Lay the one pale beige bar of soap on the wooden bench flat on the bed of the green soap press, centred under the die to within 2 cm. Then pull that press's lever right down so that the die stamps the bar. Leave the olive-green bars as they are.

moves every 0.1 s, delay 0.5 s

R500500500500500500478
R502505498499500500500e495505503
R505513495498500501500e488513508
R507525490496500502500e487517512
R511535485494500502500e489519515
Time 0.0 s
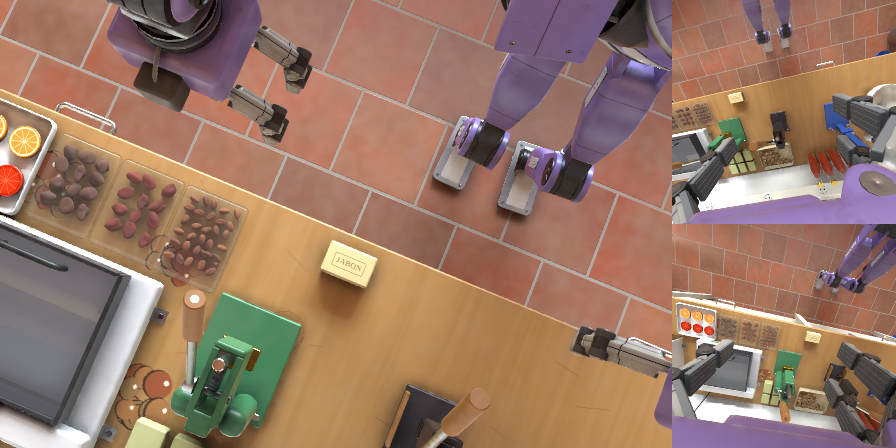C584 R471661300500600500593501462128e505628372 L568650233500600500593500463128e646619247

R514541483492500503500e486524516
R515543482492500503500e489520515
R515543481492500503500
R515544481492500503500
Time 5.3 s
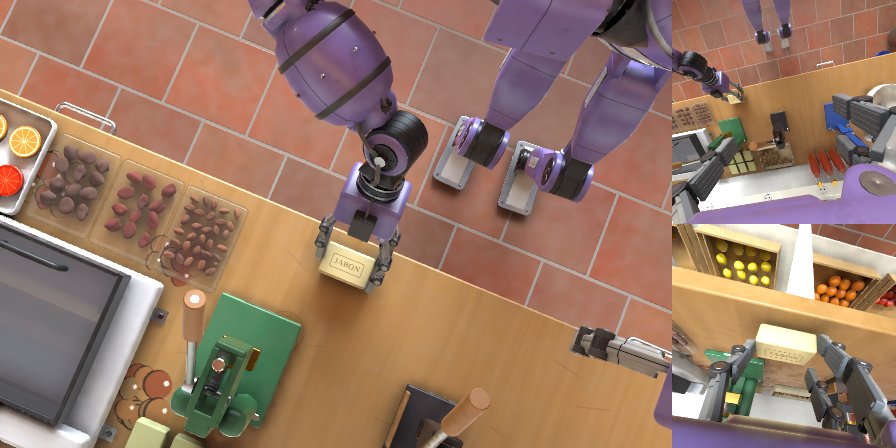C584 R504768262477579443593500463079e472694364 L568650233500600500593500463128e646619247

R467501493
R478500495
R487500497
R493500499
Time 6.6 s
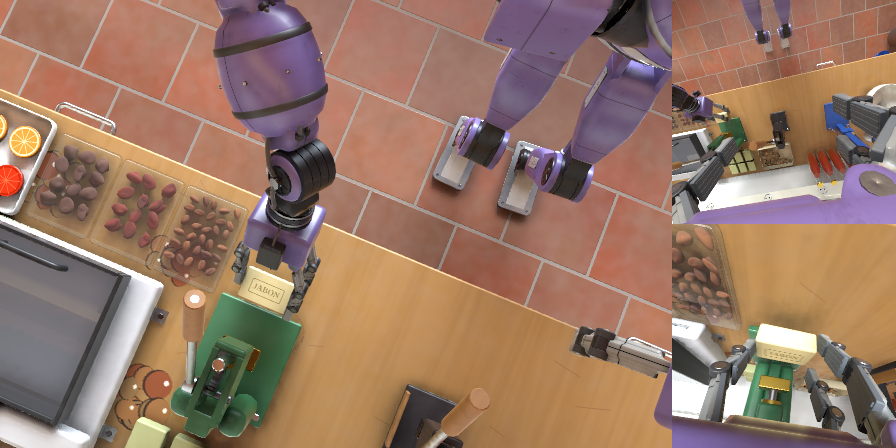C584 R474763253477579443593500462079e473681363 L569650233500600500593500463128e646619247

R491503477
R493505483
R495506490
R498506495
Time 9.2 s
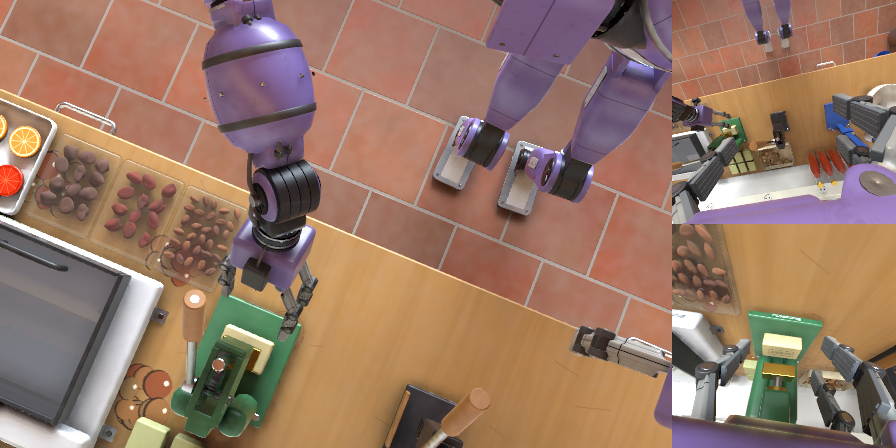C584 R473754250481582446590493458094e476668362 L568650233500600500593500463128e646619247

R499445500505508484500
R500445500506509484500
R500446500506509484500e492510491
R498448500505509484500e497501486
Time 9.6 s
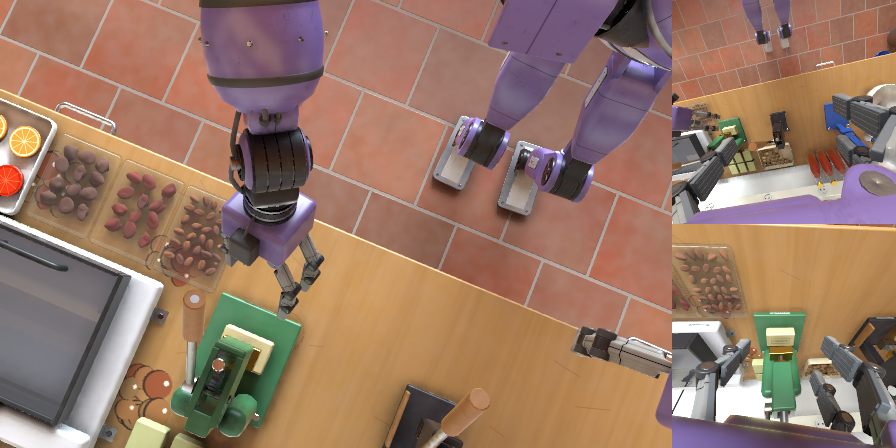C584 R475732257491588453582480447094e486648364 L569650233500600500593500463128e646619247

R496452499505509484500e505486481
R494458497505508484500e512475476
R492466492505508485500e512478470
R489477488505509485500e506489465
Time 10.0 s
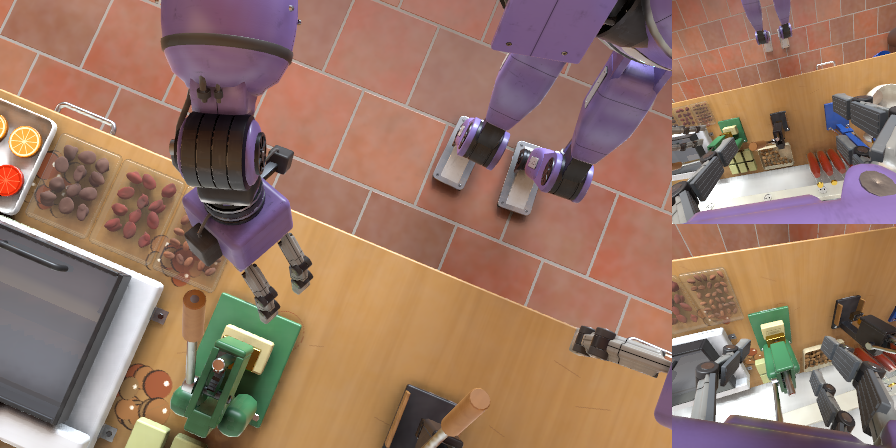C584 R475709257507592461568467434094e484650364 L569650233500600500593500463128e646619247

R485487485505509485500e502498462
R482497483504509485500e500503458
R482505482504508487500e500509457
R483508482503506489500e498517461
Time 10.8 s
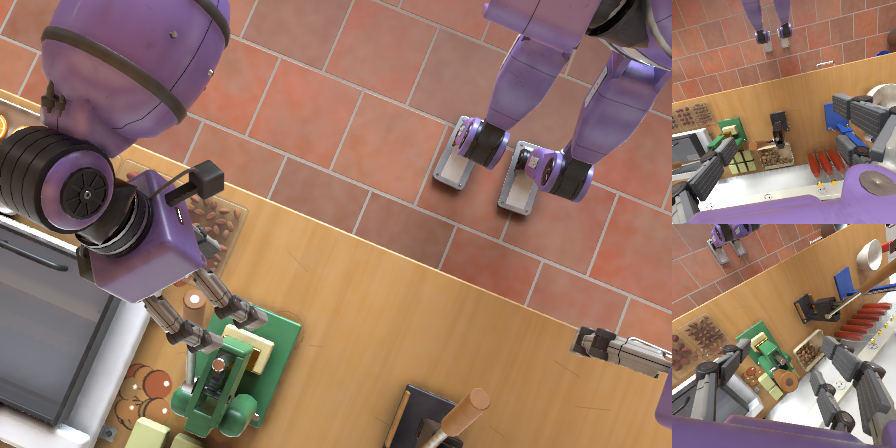C584 R467685249540586470529456415094e489643335 L568650233500600500593500463128e646619247

hold
hold
hold
R499500500500500500460
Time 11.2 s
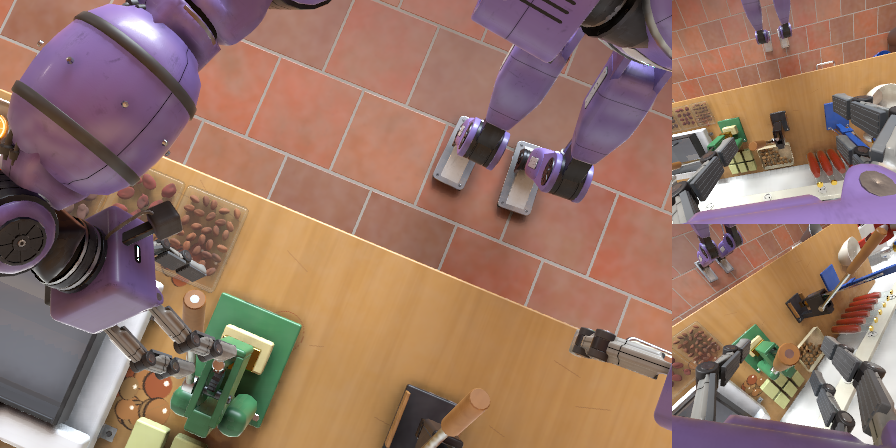C584 R462689244548583470519457412094e488651325 L568650233500600500593500463128e646619247

R500500500500500500460
R501500500500500500460
R500500500500500500460
R499500500500500500460
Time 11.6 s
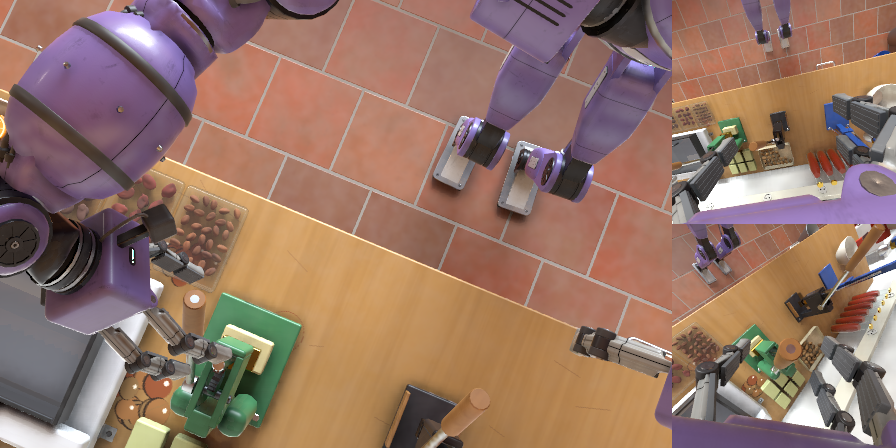C584 R462688243548582469518457412094e488651324 L569650233500600500593500463128e646619247

R500500499500500500460
R500500500500500500471
hold
R500500500
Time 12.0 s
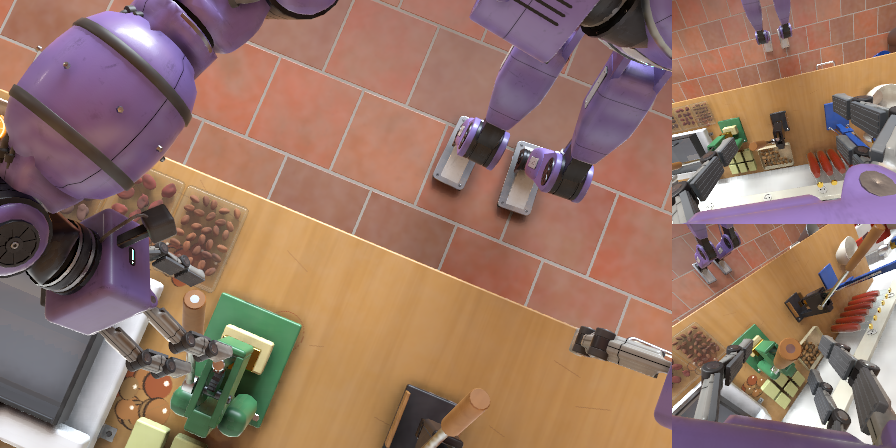C584 R462688243548582469518457412072e488651324 L569650233500600500593500463128e646619247

hold
R501502502499500501500
R503505507496500502500
R505510513492500503500e485507551
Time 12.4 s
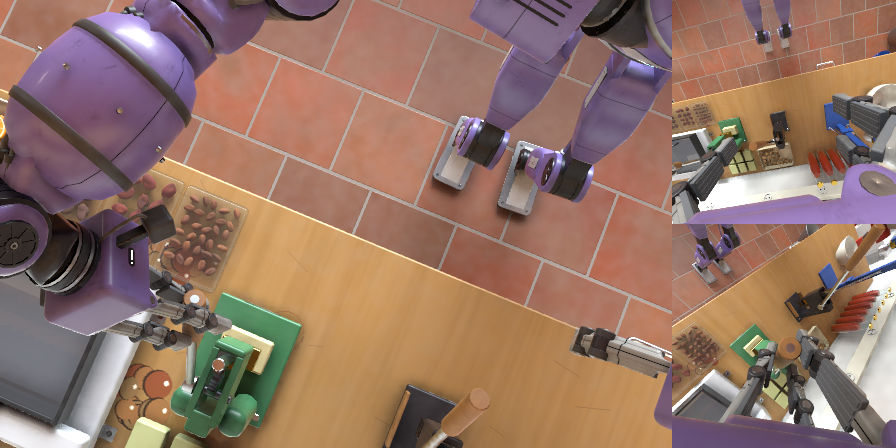C584 R461688243548582469518457412022e488651324 L568650233500600500593500463128e646619247

R507515519487500505500
R508519522485500505500
R508522522484500505500
R508524520484499505500
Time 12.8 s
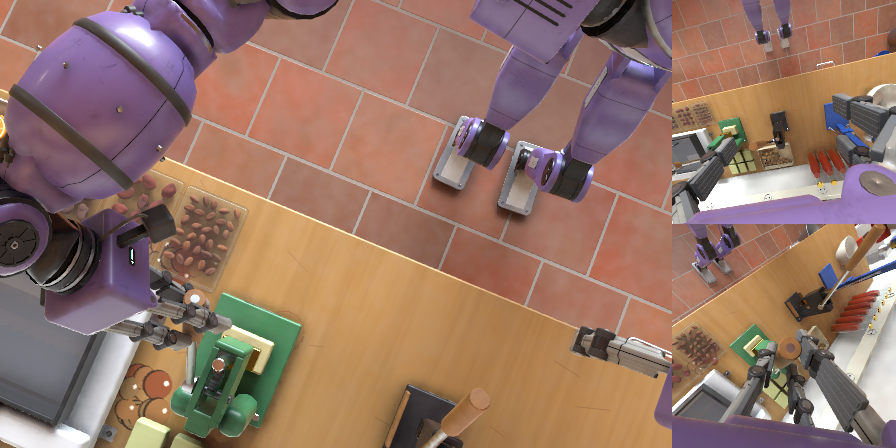C584 R462689244547582468519455412022e486650330 L568650233500600500593500463128e646619247

R507526518484499505500
R507527516484499505500
R506529515484499505500
R505529513484499505500
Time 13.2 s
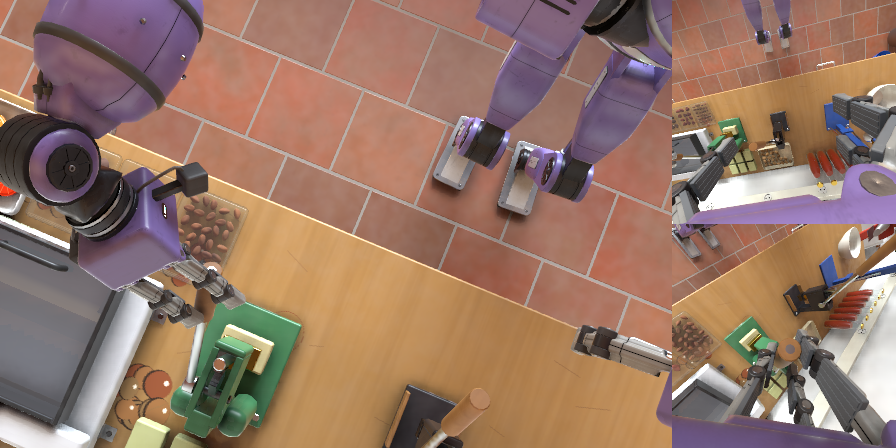C584 R465695252539578451523440423022e478664360 L569650233500600500593500463128e646619247

R505530511485500505500
R504528508486500505500
R503526506488500504500
R502522503490500503500
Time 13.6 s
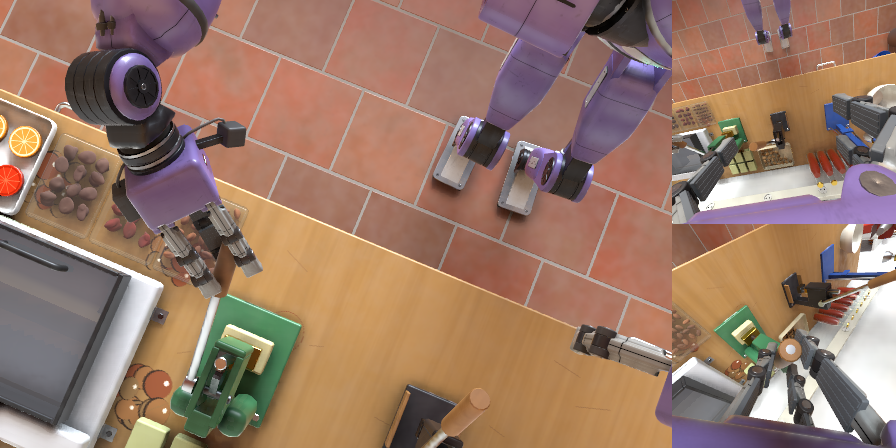C584 R468706260531566432531425441022e477688381 L569650233500600500593500463128e646619247

R501518502492500503500
R501517501494499503500
R501518501495499503500
R501518502497498502500
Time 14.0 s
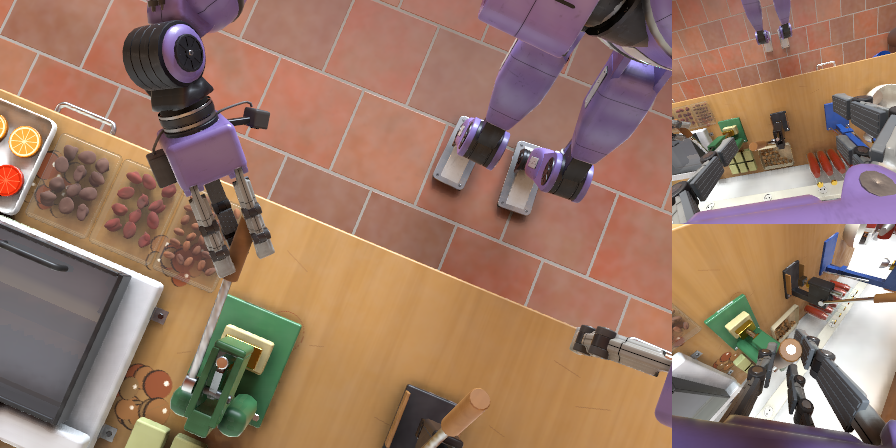C584 R470718265526550417539416461022e484708394 L568650233500600500593500463128e646619247

R500518502498497502500
hold
hold
R500510501504497499500
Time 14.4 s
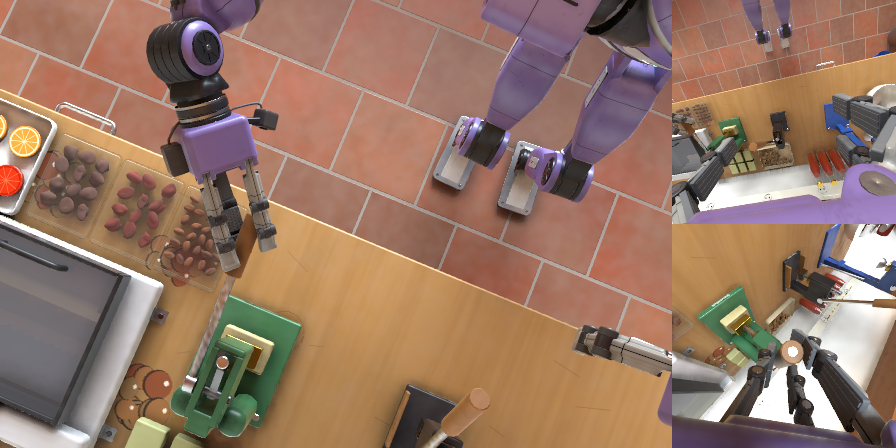C584 R471722265523541412541414470022e487714396 L569650233500600500593500463128e646619247

R499501500509497497500
R498490497514497494500
R496479494519498492500
R495472490520500492500
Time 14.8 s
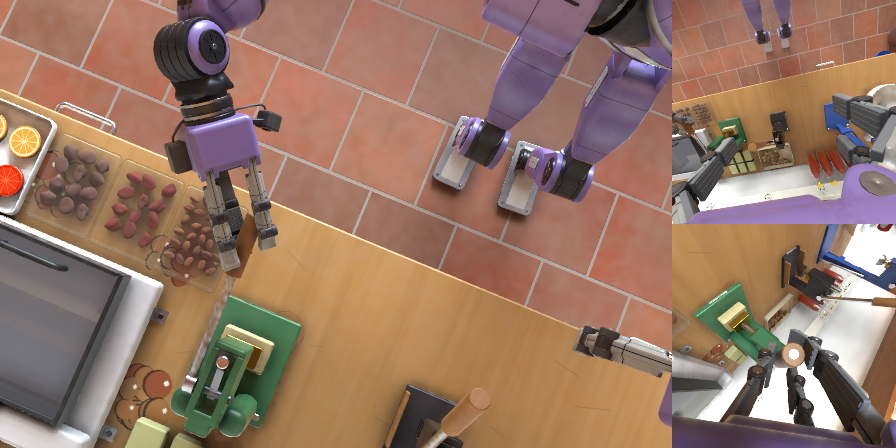C584 R471722265522540411541413472022e487716397 L569650233500600500593500463128e646619247

R495473488519500493500
R494474486519500493500
R493475485519500493500
R493476483518500493500
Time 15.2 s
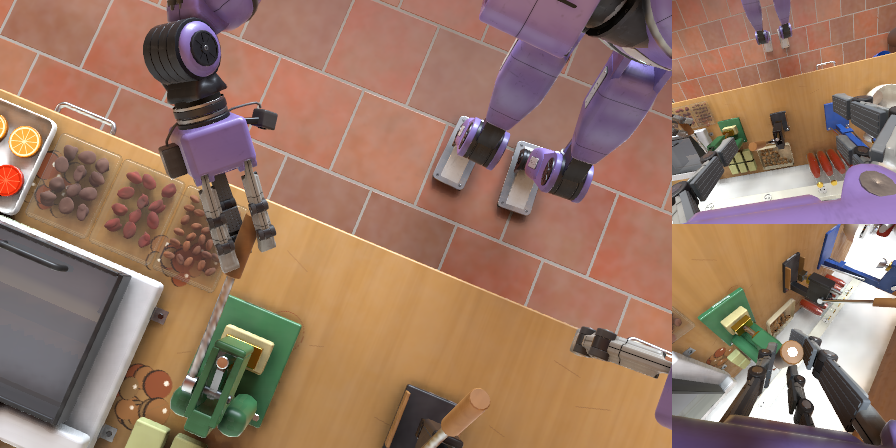C584 R470718265527549417538415462022e482704391 L568650233500600500593500463128e646619247

R492477481518501494500
R491478480518501494500
R490480479517501495500
R491483480515501496500e517465437
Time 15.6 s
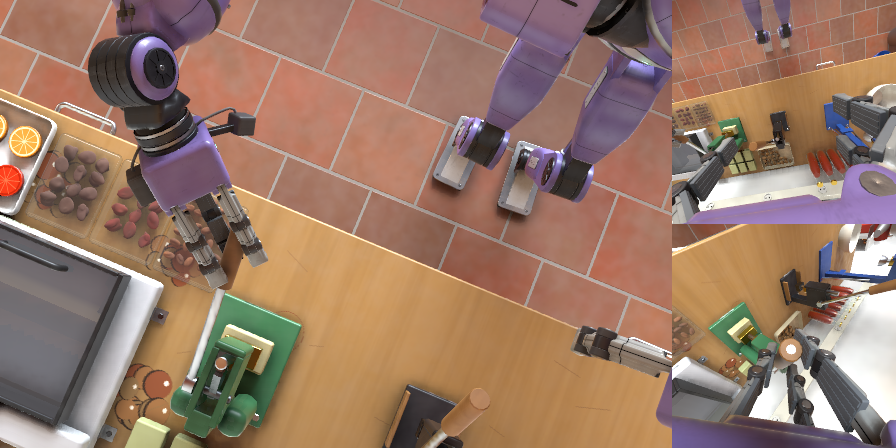C584 R468705259534567434529426440022e476681374 L569650233500600500593500463128e646619247

R492487483513501497500e514484443
R494491488509501498500e510495458
R496495492505501500500
R498498496502500501500
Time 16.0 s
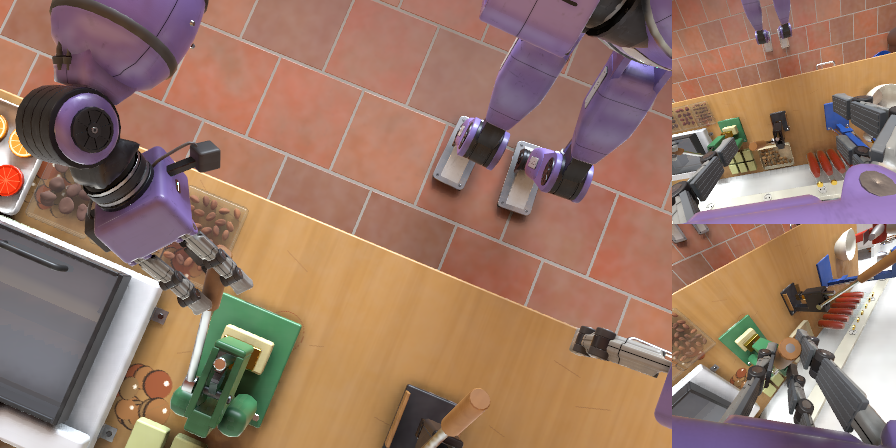C584 R465695252543577453522441422022e481655350 L569650233500600500593500463128e646619247

hold
hold
R499501499500500500540
R499501499500500500540
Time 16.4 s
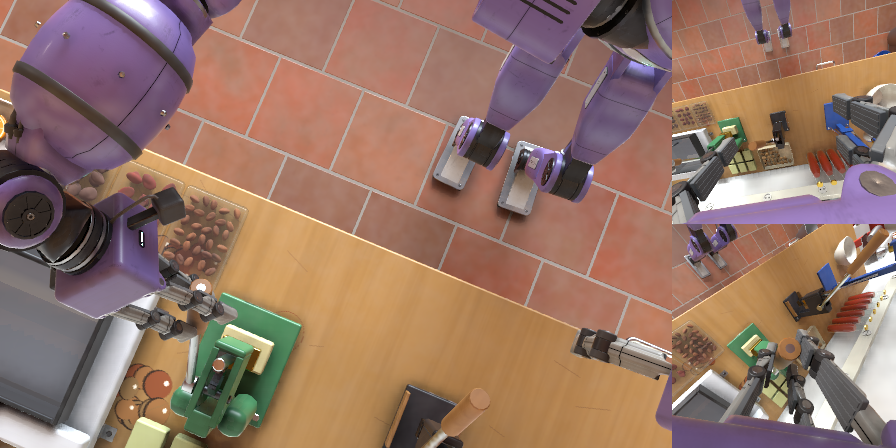C584 R462689245548581466519453413022e486651330 L569650233500600500593500463128e646619247

R499501500500500501540
R499501500500500501540
R501500500500500500533
hold
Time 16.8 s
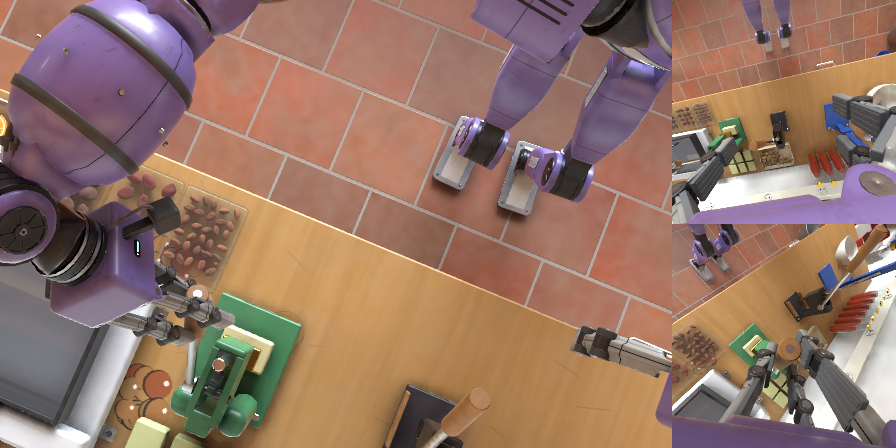C584 R462689244547582468519455413022e486651329 L569650233500600500593500463128e646619247

hold
hold
R500499500
R503494504
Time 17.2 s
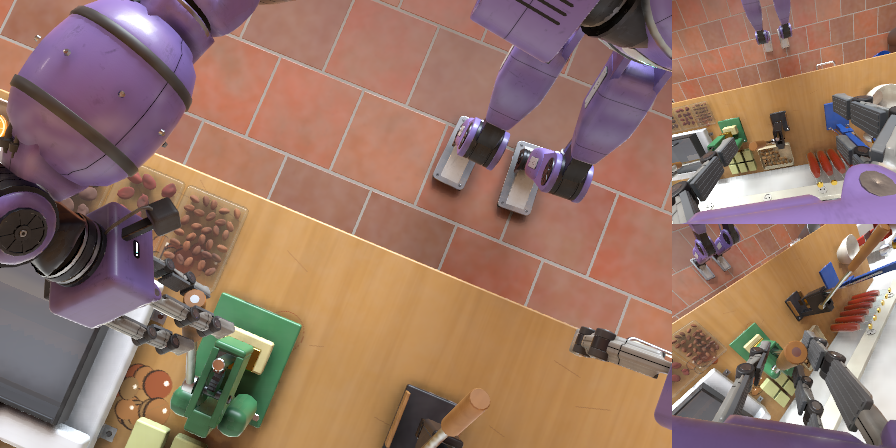C584 R462689244547582468519455413060e486651329 L568650233500600500593500463128e646619247

R508488508e496501516
R513478514e494503524
R517471520e495501528
R520470526
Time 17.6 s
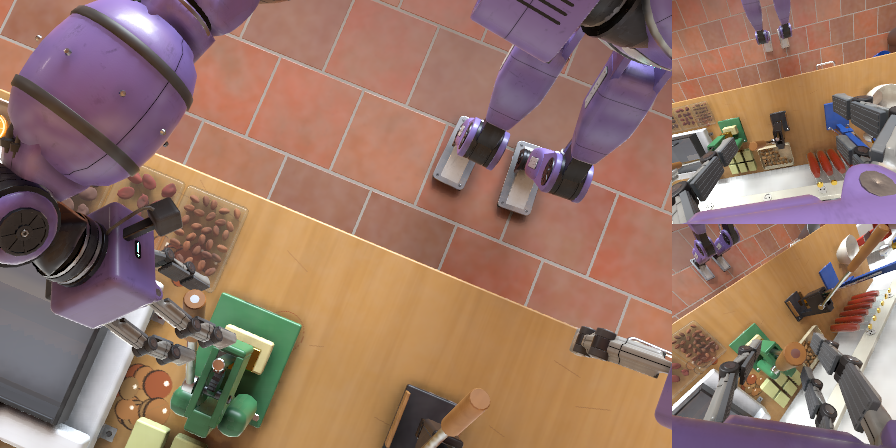C584 R462689244547582468519455413066e486651329 L568650233500600500593500463128e646619247

R520474530
R518480532
R515487532
R510493525
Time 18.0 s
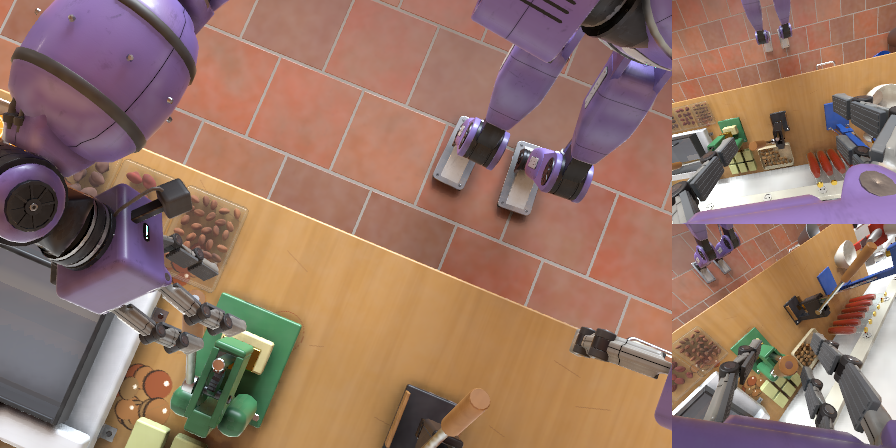C584 R467680250546582467519455413066e484651338 L568650233500600500593500463128e646619247

R506496516
R503498507
hold
hold
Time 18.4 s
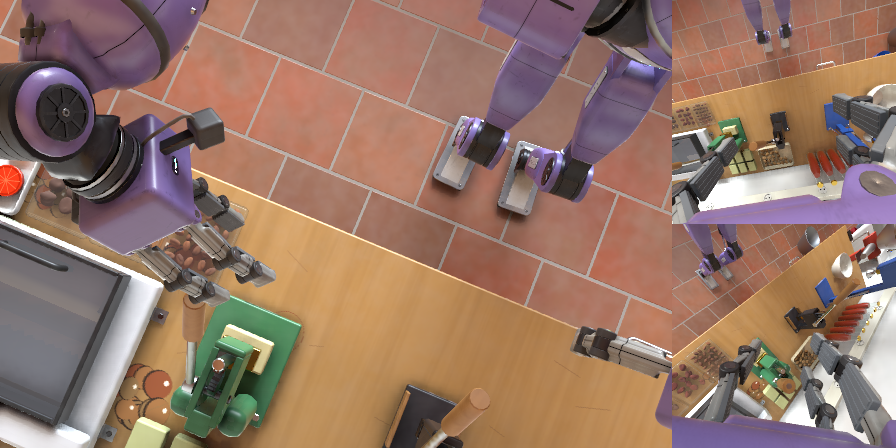C584 R475671264546583467519455413066e481655353 L569650233500600500593500463128e646619247

hold
hold
hold
hold
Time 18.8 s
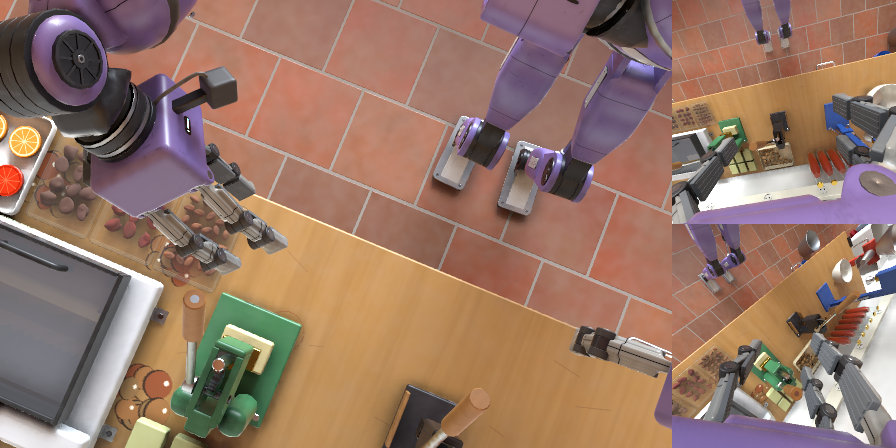C584 R477670268546582467519455413066e480657357 L569650233500600500593500463128e646619247

hold
hold
hold
hold
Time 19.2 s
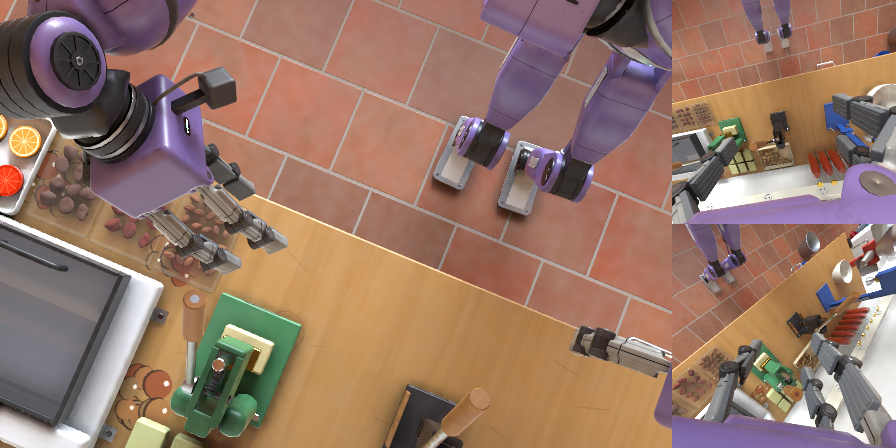C584 R476670268547582467519455413066e480657357 L568650233500600500593500463128e646619247

hold
hold
hold
hold
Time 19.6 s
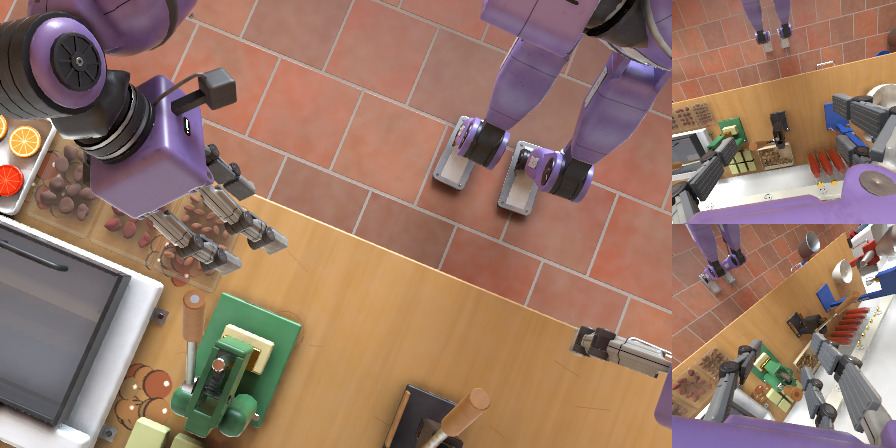C584 R476670268547582468519455413066e480657356 L568650233500600500593500463128e646619247

done
